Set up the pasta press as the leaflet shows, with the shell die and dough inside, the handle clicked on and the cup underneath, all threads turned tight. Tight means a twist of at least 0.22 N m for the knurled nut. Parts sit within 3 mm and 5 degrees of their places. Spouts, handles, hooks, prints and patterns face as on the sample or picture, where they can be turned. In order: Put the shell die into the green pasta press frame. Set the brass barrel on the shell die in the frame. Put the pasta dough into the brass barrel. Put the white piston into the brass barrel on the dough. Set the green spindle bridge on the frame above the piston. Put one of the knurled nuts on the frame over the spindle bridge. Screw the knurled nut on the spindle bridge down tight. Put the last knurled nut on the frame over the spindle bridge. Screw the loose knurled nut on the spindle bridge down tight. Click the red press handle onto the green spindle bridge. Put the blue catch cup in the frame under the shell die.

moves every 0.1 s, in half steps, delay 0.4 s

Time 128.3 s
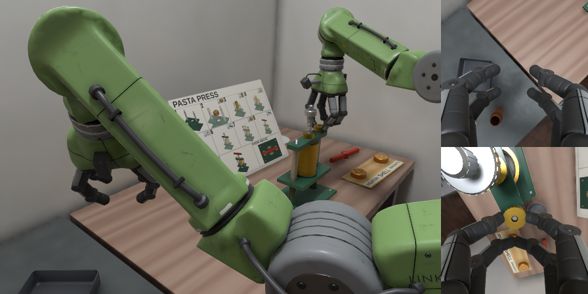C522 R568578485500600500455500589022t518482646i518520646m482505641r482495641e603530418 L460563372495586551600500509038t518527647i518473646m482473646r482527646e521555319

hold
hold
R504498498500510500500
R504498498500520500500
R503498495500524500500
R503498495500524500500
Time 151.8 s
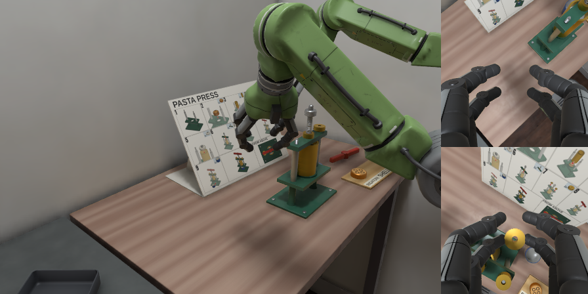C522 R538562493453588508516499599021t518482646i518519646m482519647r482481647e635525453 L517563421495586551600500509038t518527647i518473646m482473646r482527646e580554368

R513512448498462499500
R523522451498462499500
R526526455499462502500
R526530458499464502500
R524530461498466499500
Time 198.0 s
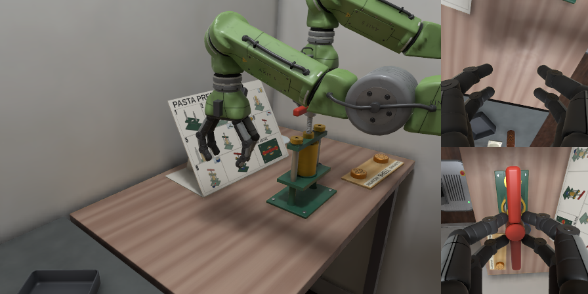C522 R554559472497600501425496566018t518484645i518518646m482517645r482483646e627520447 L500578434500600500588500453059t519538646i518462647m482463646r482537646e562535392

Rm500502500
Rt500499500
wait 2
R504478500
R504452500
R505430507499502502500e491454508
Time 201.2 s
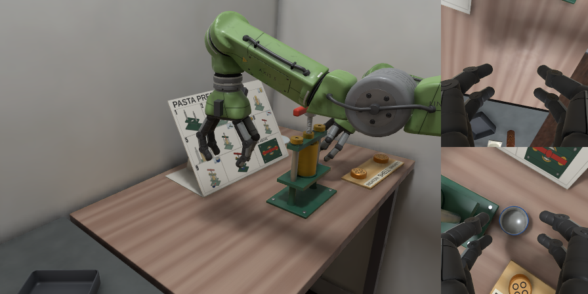C522 R574605505449585511520500598067t518459646i518542646m482542646r482458647e663554446 L500578434500600500588500453059t519538646i518462647m482463646r482537646e562536392

hold
hold
R500498500
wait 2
R501498498
hold
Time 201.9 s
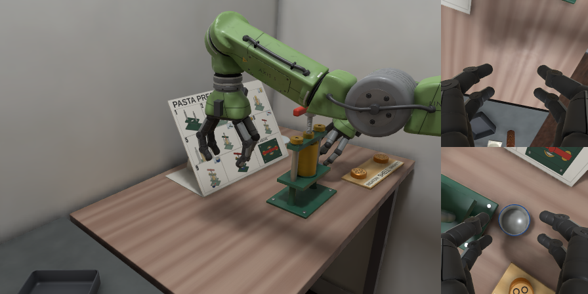C522 R574607505449585511520500598067t518459646i518542646m482542646r482458647e663555446 L500578434500600500588500453059t519538646i518462647m482463646r482537646e562536392

hold
R503520499499502502500
R501540498
R501548498
R501544498
R503538499502500501500
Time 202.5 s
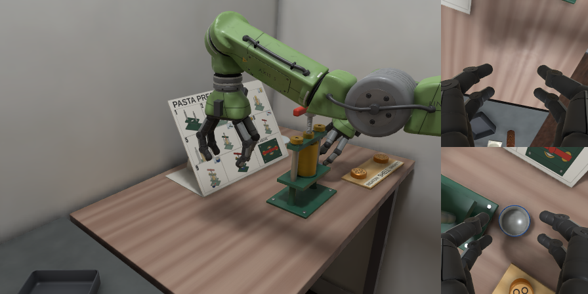C522 R573608505449585511520500598067t518459646i518542646m482542646r482458647e663555446 L500578434500600500588500453059t519538646i518462647m482463646r482537646e562536392

R503526499
R503514499
hold
hold
hold
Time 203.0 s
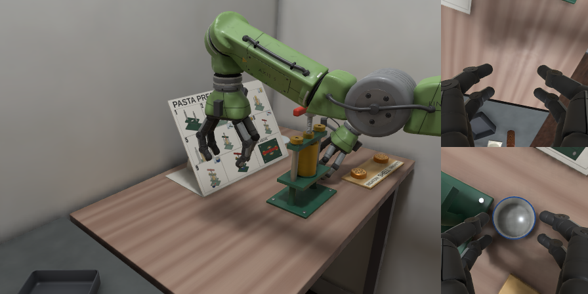C522 R573620505448585511521500598067t518459646i518542646m482542646r482458647e663558446 L500578434500600500588500453059t519538646i518462647m482463646r482537646e562536392

Rt500505500i500495500m500495500r500505500
hold
Rt500505500i500495500m500495500r500505500
Rt500505500i500495500m500495500r500505500
Ri500495500m500495500r500505500
Rt500502500i500496500m500497500
Rt500505500i500491499m500493499r500507499
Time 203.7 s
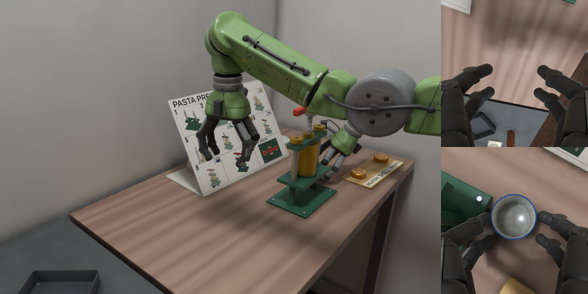C522 R573621505448585511521500598059t518463646i518538646m482538646r482462647e663559446 L500578434500600500588500453059t519538646i518462647m482463646r482537646e562536392

Rt500508499i500487498m500490498r500510498
R501494498i500488498
R501486498t500511498i500485497m500491498r500509498
R501472498t500510498i500487498m500496500r500504499
R503460499t500508499i500490499m500501501r500499501
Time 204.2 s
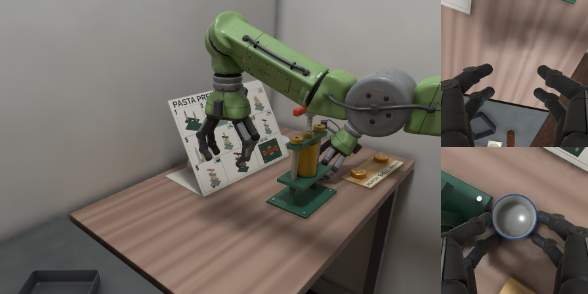C522 R573621505448585511521500598054t518465647i518535647m482531646r482469646e663559446 L500578434500600500588500453059t519538646i518462647m482463646r482537646e562536392

R503456499t500506499i500492499m500505501r500495501
R503460499t500505499i500493499m500506501r500494501
R501470498i500494499m500505501r500495501
Rt500504500m500504501r500496501
Rm500502500r500498500
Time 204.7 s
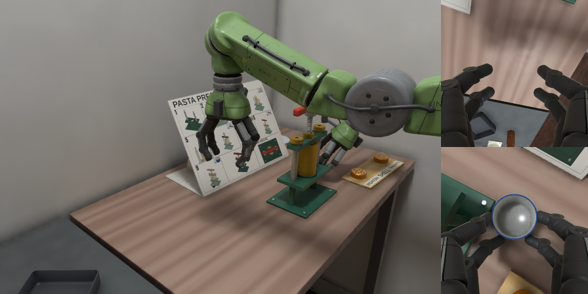C522 R573614505448585511521500598054t518466647i518535647m482523645r482477645e663558446 L500578434500600500588500453059t519538646i518462647m482463646r482537646e562536392

Rt500506499i500490498m500498499r500502499
Rt500508498i500489498m500496499r500504499
R506490497
R515478490499504502500t500507499i500490499
R534476473500508500500t500506499i500491499m500501500r500499500
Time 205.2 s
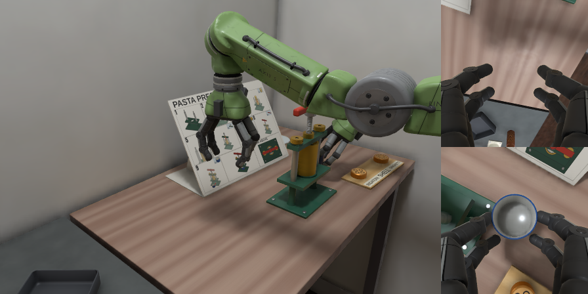C522 R573610505448585511521500598054t518465647i518536647m482529646r482471646e663556446 L500578434500600500588500453059t519538646i518462647m482463646r482537646e562536392

R556486454500514500500t500505499i500493499m500502500r500498500
R566496436500520500500t500504500m500503501r500497501
R565498426500522500500i500494500m500503501r500497501
R549490417500520500500t500506499i500491499m500499500r500501500
R523478412500520500500t500508498i500490498m500497499r500503499
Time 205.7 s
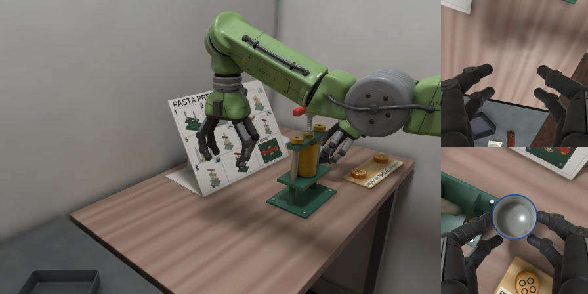C522 R578606501449585513525500597054t518466647i518536647m482526645r482474645e667556442 L500578435500600500588500453059t519538646i518462647m482463646r482537646e562536392

R500474406498520499500t500507499i500491499m500498500r500502500
R486476407497520501500t500505499i500492499m500501500r500499500e523504499 Le499498502
R470492414500522500500t500504499i500493499e500514512 Le500496500
R455522426500522500500i500494499m500503500r500497500
R445544439497522501500
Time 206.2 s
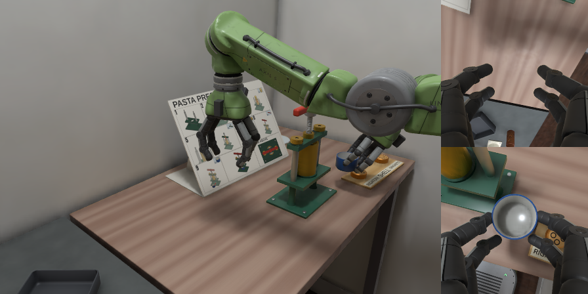C522 R590603479452584524544500590054t518466647i518536647m482527645r482473645e686554426 L500578434500600500588500453059t519538646i518462647m482463646r482537646e562536392

R444556452497520501500t500507499i500490499m500498500r500502500
R453552466500514500500t500510499i500485498m500493499r500507499
R469542478499510502500t500510498i500484497m500492498r500508498
R486524488i500486497m500495499r500505499
R498510495t500507498i500489498m500501500r500499500
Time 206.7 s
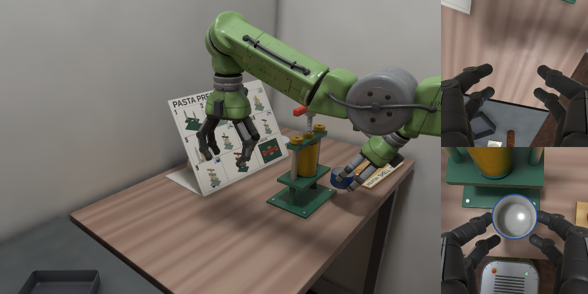C522 R579607460458585533562500579054t518466646i518536647m482529646r482471646e683556428 L500578434500600500588500453059t519538646i518462647m482463646r482537646e562535392

R503500499500500500500t501506499i500491498m500505501r500495501
Rt501505499i500493499m500506501r500494501
Ri500494499m500505501r500495501
R495502504t500504500i500495499m500504501r500496501
R485504514498500499500t500506499i500490499m500499500r500501500
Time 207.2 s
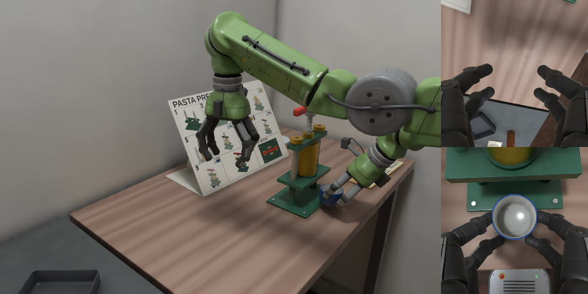C522 R573616456460585535567501574053t518466646i518535647m482523645r482477645e675559429 L500578434500600500588500453059t519538646i518462647m482463646r482537646e562535392

R479504520t500510499i500486498m500493499r500507499
R476504521498500499500t500510498i500485497r500508498
R480506519499500497500i500486498m500495499r500505499
R485504514499500497500t500507498i500489498m500501500r500499500
R489502512t500506499i500491499m500504501r500495501
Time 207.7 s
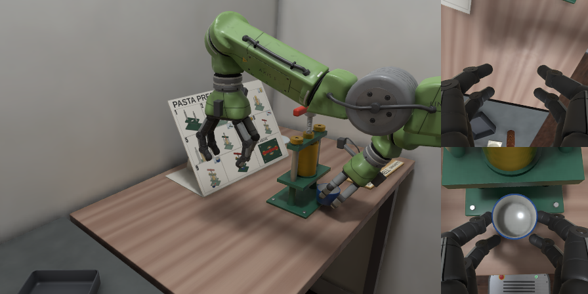C522 R570616458461585535567500574054t519466647i518535647m482528646r482472646e673559429 L500578434500600500588500453059t519538646i518462647m482463646r482537646e562535392

R491502508t500505499i501493499m500506501r500494501
R495504504t500503500i500496500m500502501r500499501
Rt500501500i500499500m500497499r500504499
R502498501t500499500i500501500m500497499r500503499
Rt500499500i500501500m500499499r500501499
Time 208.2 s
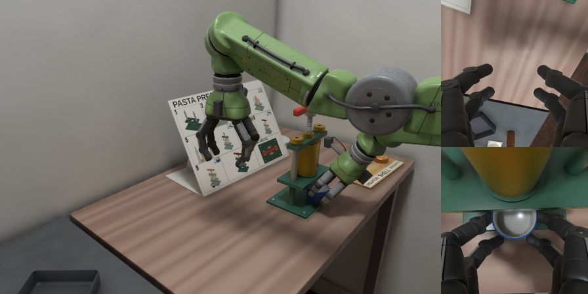C522 R565618462462586534567500574054t519466646i518535647m482525645r482475645e666559431 L500578434500600500588500453059t519538646i518462647m482463646r482537646e562535392

Rt500498500i500502500m500502500r500498500
Rt500497500i500503500m500503500r500497500
Rt500494500i500506500m500512501r500488501
Rt500496500i500504500m500513502r500486502
Rt500499500i500501500
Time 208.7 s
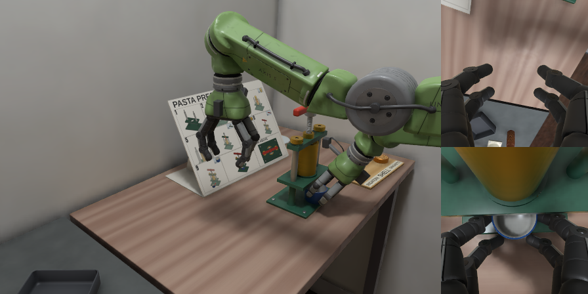C522 R564618463462586534567500574057t519464647i518537647m482524645r482476645e665559431 L500578434500600500588500453059t519538646i518462647m482463646r482537646e562535392

Ri500498500m500506501
Rm500503500r500497500
hold
hold
R511500493501500503500
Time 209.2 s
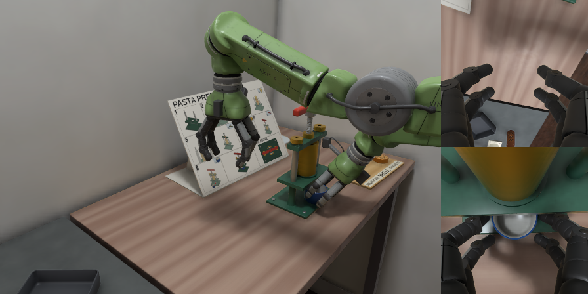C522 R564618463462586534567500574066t519459647i518542647m482538647r482462646e665559431 L500578434500600500588500453059t519538646i518462647m482463646r482537646e562535392

R520500486
R522500485501500503500
R521500484502500504500t500503500i500497499m500497500r500503500
R521502484t500508500i500492499m500492500r500508500
R520500486t500505500i500496500m500496500r500504500
R518500485t500505499i500493499m500493499r500507499
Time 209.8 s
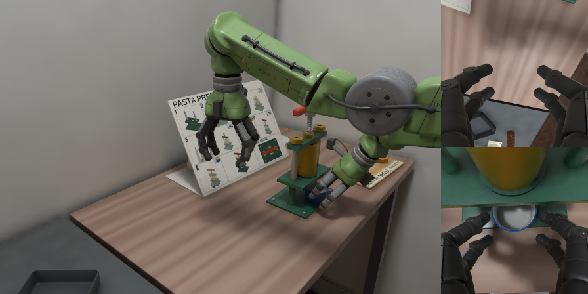C522 R567618461461586534567500574064t519460647i518540647m482540647r482460646e667559430 L500578434500600500588500453059t519538646i518462647m482463646r482537646e562535392

R517500487t500502500i500498500m500498500r500502500
Rt500505500i500495500m500495500r500505500
R504498498i500496500m500496500r500504500
Rt500502500
Rt500506498i500491498m500491498r500509498
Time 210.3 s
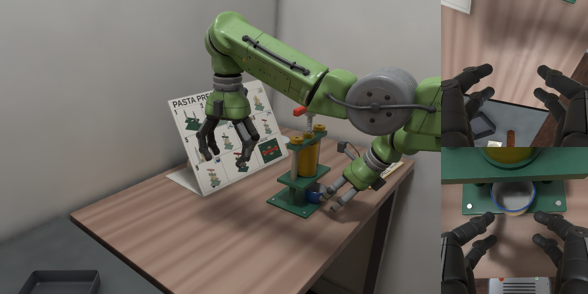C522 R572619457460585535567501574050t519467646i518533646m482533646r482467646e673560429 L500578434500600500588500453059t519538646i518462647m482463646r482537646e562535392

Rt500505500i500496500m500496500r500504500
Rt500509501i500493501m500492501r500507501
Rt500510501i500491501m500490501r500509501
Rt500512500i500489500m500489500r500510500
Rt500506500i500494500m500495500r500506500
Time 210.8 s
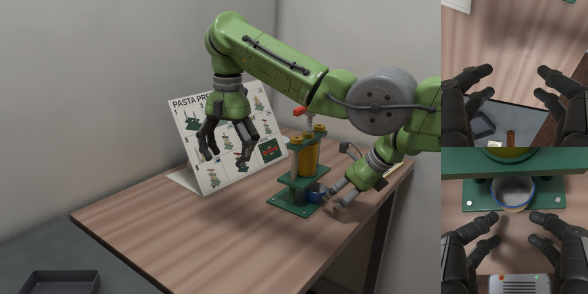C522 R572619456460585535567501574036t519473646i518526645m482526646r482474645e674560429 L500578434500600500588500453059t519538646i518462647m482463646r482537646e562535392

Rt500504500i500495500m500495500r500504500
Rt500501500i500499500m500499500r500500501
Rt500505498i500494498m500494498r500505498
Rt500501500i500498500m500498500r500502500
R497500505t500502499i500498499m500497499r500503499
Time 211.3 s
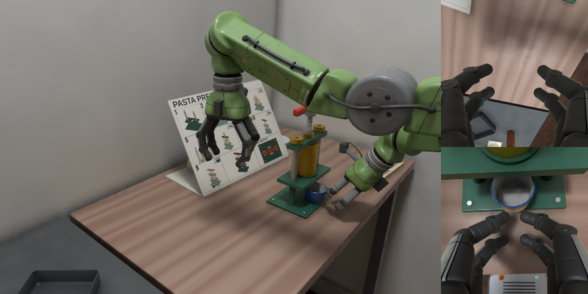C522 R572619456460585535567501574013t519486647i518515646m482515647r482484646e674560429 L500578434500600500588500453059t519538646i518462647m482463646r482537646e562535392

R490500510t500504499i500494498m500494498r500507498
R487498511t499500500i500500501m500499500r500500501
R489498512t500497501m500502501r500499501
R488498514
R489500512t500498501
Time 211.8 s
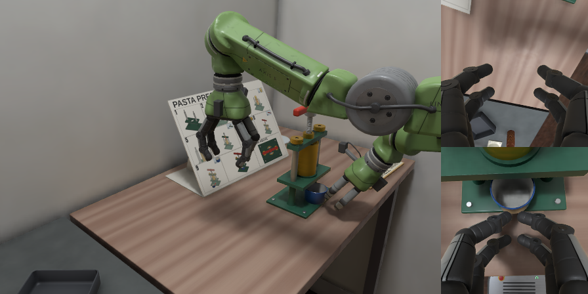C522 R571619457460585535567500574006t519490646i518511646m482511646r482488646e674560429 L500578434500600500588500453059t519538646i518462647m482463646r482537646e562535392

R489500512i500501500
R489500512
R490498510
R491498508
R492498507
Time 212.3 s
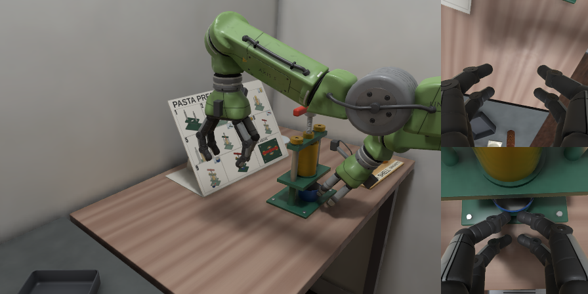C522 R567619460460585535567501574007t519488647i518511647m482511646r482488646e669560430 L500578434500600500588500453059t519538646i518462647m482463646r482537646e562535392

R494498506
hold
hold
R503500499
hold
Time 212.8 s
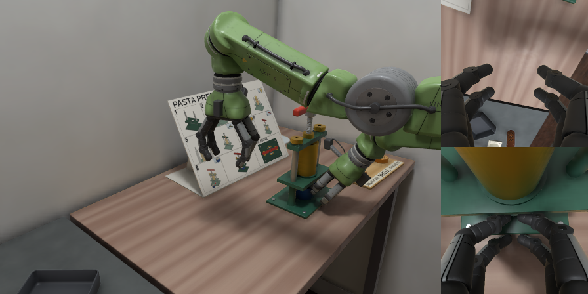C522 R564619463460585535567500574008t518488647i518512647m482511646r482488646e666560431 L500578434500600500588500453059t519538646i518462647m482463646r482537646e562535392

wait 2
R516496488
R530494476502500501500t500497500i500503500m500503500r500497500
R539492467507500508500t500492500i500508500m500509500r500491500
R543488465514500515500t500487500i500514500m500514500r500486500
R541488468517500519500t500487500i500513500m500514500r500487500
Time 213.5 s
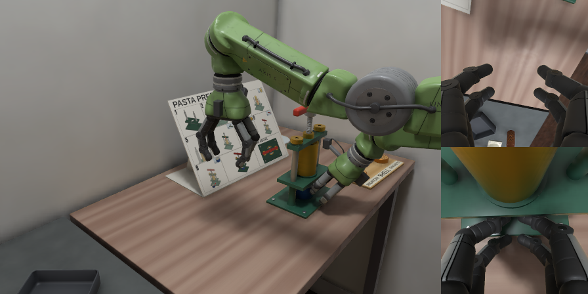C522 R564619463460585535567501574008t518488647i518512647m482511646r482488646e665560431 L500578434500600500588500453059t519538646i518462647m482463646r482537646e562535392

R534490473517500519500
R525494480514500515500
R518494485509500512500i500502500r500498500
R509496492
hold
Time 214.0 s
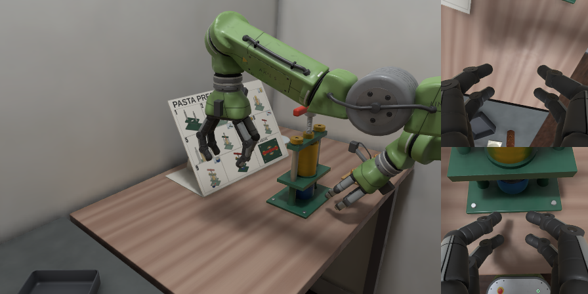C522 R574616455451576544567500574035t518474647i518525647m482525646r482475646e680561429 L500578434500600500588500453059t519538646i518462647m482463646r482537646e562535392

hold
hold
hold
hold
hold
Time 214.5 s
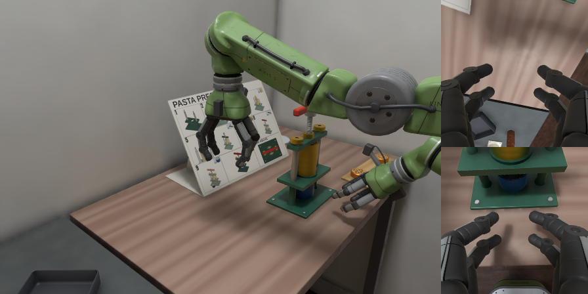C522 R577615452446570548567501574040t518472647i518528647m482528646r482472646e687562429 L500578434500600500588500453059t519538646i518462647m482463646r482537646e562535392

hold
hold
hold
hold
hold
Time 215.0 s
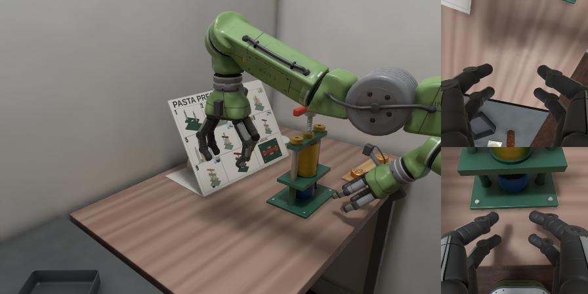C522 R577615452446570548567501574040t518472647i518528647m482528646r482472646e687562429 L500578434500600500588500453059t519538646i518462647m482463646r482537646e562535392

done
